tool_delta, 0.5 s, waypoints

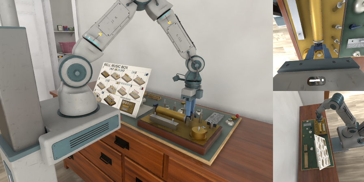R 247 336 722, 1 100 0, 67 -1 74, 29. Base. Camera 462, 0 31 95, 100 0 0

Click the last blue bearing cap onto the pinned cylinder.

R501500513500500500490
